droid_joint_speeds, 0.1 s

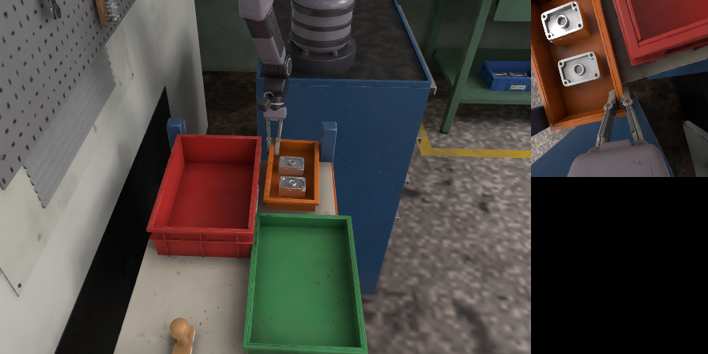R joints -19 83 125 -12 -52 -14, 303 137 24, 32 28 -91, 67 -74 0, 4. Camera 913 784 726, -50 -55 -67, -74 67 0

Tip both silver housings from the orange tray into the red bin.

[-0.01, -0.04, 0.01, 0.00, 0.03, 0.01, 1.00]
